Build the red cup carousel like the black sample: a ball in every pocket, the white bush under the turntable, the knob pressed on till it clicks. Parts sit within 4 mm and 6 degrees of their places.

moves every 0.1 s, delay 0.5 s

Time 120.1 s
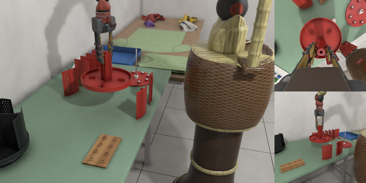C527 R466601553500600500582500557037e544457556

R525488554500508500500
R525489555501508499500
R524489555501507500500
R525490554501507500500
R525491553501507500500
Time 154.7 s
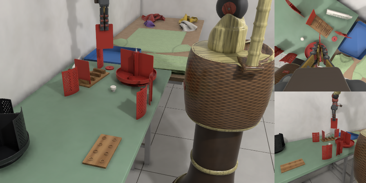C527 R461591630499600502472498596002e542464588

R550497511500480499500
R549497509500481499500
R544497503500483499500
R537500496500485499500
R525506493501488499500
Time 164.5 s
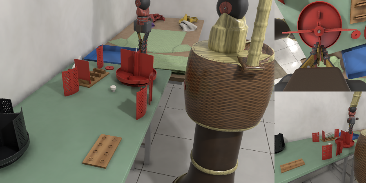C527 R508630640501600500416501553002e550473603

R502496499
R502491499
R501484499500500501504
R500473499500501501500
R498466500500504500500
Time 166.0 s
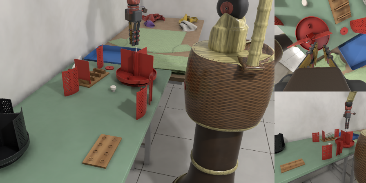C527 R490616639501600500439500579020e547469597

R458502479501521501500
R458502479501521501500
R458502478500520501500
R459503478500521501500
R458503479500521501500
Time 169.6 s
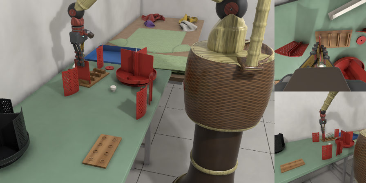C527 R425635608502600502543497590002e507504583

R539460502499472500500
R547463503499469499500
R552468503499469499500
R552471504500469499500
R554474503500469498500
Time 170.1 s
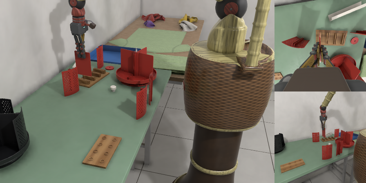C527 R430620608500600503527497596002e514491582

R554475504500468498500
R555476504499468498500
R554477504499469498500
R552479503500471498500
R547481503500474499500
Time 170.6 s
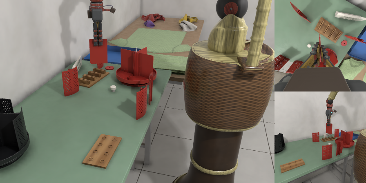C527 R454604610498600502474498597002e534470581

R541485502500477499500
R535489502500481498500
R526497502500486498500
R518503501500490499500
R509507500
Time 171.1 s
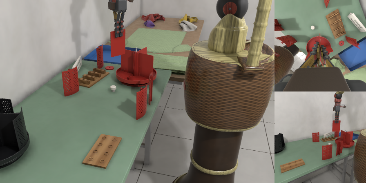C527 R482593613499600500428499569002e554457578

R504506500500498500500
Re490500505
R502500499
hold
hold
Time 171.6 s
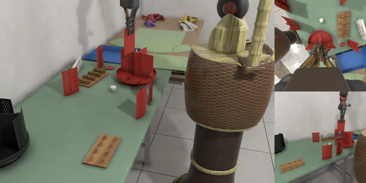C527 R491593613500600500416500554002e561454577

R501500499
R500502500500501499500
hold
hold
R501498499
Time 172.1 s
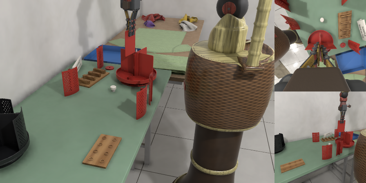C527 R492595614500600500416500554002e560454578

hold
hold
R501507499
R500516499
R500525499
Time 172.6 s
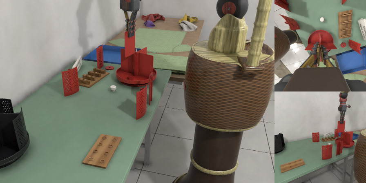C527 R491596614501600500416501555002e558454578

R500528499
R502537499
R502541499
R502541499
R502534499
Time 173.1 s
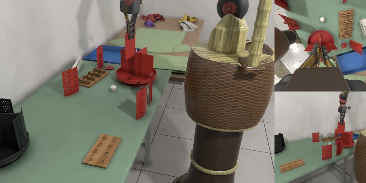C527 R491601614501600500416501555002e555457580

R502525499
R502516499
R501507499
R501502499
hold
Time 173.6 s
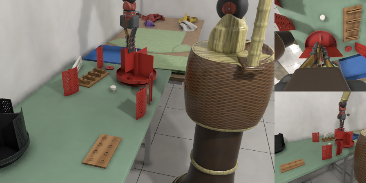C527 R491622614501600500416501555002e545467586

hold
hold
hold
R501499499
hold
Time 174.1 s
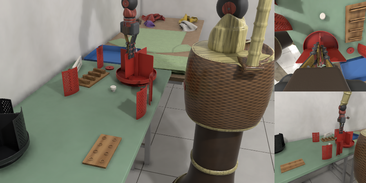C527 R491626614501600500416501555002e542469587

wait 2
R501501499
R501504498
R501504498
R501501499
hold
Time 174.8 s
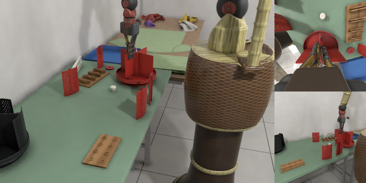C527 R491626614501600500416501555002e542470587

hold
hold
R501501499
R501504499
R501505499
R501503499
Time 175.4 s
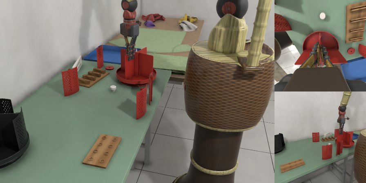C527 R491628614501600500416501555002e541471588

hold
hold
hold
hold
hold
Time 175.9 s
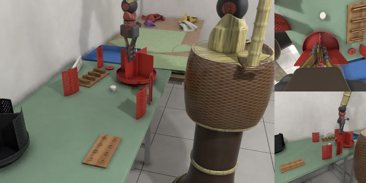C527 R491630614501600500416501555002e540472588

hold
R500499499
hold
hold
hold
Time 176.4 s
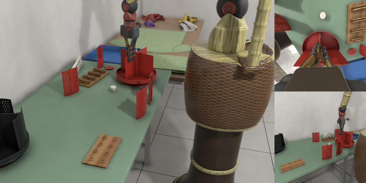C527 R491630613501600500416501555002e540472588

R501499500500500500510
hold
hold
hold
hold
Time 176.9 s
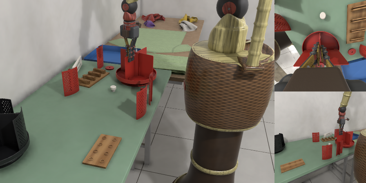C527 R491630613501600500416501555002e540472588

hold
hold
hold
R501495499
R501489499
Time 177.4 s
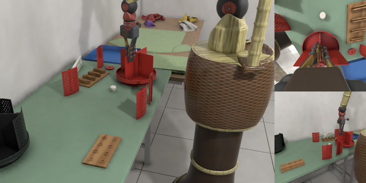C527 R491631614501600500416501555016e540472589

R501479498500500501506
R502470497
R504468486
R506474468500501500500
R508485450500502499500
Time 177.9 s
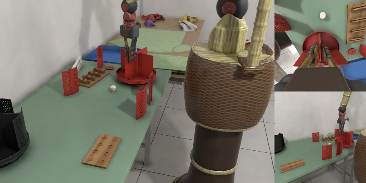C527 R491629614501600500416501555016e541471588

R509493441500503499500
R510499439500503499500
R510502440499503500500
R510504440499503500500
R511505441499503500500
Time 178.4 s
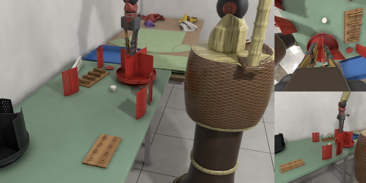C527 R493617603500600500417500556022e548462579

R511506440499502500500
R510505440498502500500
R510505440498503500500
R510506441498503500500
R510507442499503500500
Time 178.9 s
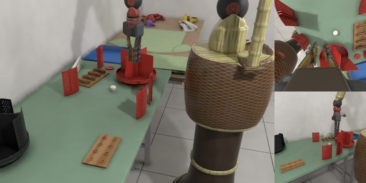C527 R498619570501600501420500561022e550459564

R510507443
R510508448498502500500
R508508456498502500500
R506508469498502500500
R503506481
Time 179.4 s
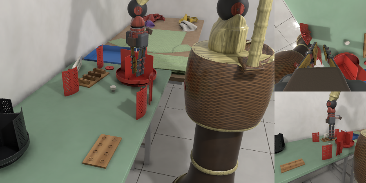C527 R502622543501600501423500564022e550460549

R502504491
R502502497
R502500500
hold
hold
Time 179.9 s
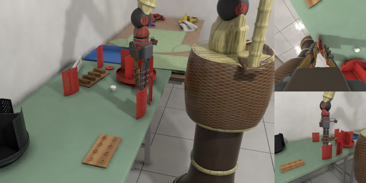C527 R505626523500600501425500566022e549463538

hold
hold
R501499503
hold
hold
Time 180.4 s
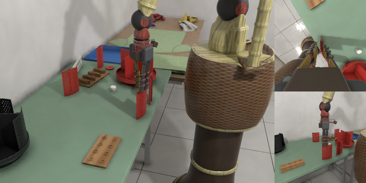C527 R505627522501600500425500566022e548463538

hold
R502503501
R502509501
R502517501
R500521501500501501478
R501520501
R501514501
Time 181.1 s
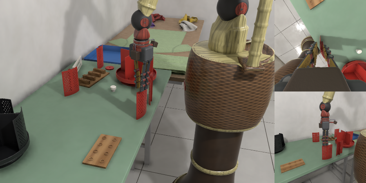C527 R506628523501600500425501566022e548464538

R502506501
hold
hold
hold
hold
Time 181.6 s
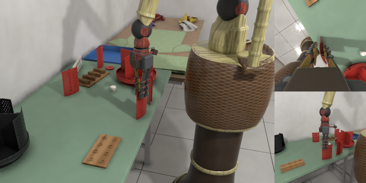C527 R506637523500600500425500567021e541470536

hold
hold
R501493502
R501486505
R500476514
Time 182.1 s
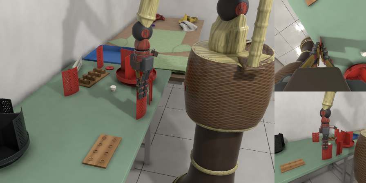C527 R506637523500600500425500567002e541470535

R500470526
R499466538500501500500
R499466546
R498467551501501499500
R498469552501501499500
R497471552
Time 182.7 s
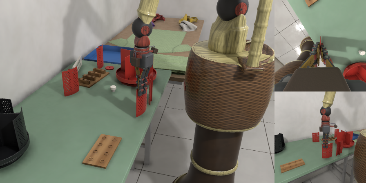C527 R505631526500600500425500566002e546465540

R498471553502501500500
R500471554502502500500
R502471554
R504471553
R506471553501501499500
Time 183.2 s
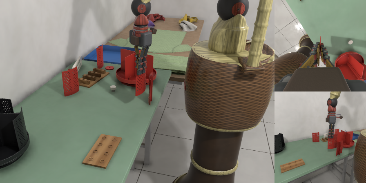C527 R504616549500600498426501568002e558455554

R511471552
R515472551
R522473548502501500500
R526475544
R528481538501501499500
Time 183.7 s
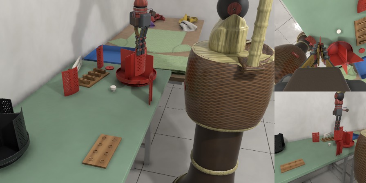C527 R504602575500600499428501569002e569450563

R525490532501501499500
R518502523
R511511514
R505513506
R502510501
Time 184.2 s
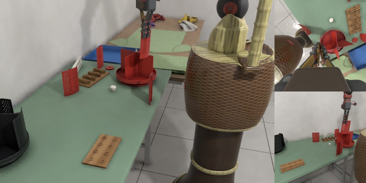C527 R513589599499600499429500570002e581446566

R502504499
hold
hold
hold
hold
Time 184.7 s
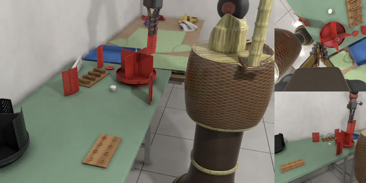C527 R519592608500600500429500571002e579447569

hold
hold
R501499499
R501499498
hold
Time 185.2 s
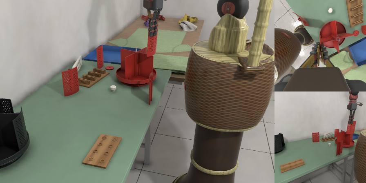C527 R520593607500600500429500571002e579447569

hold
hold
R501500499502501498500
R501501498503501496500
R501500498503501497500
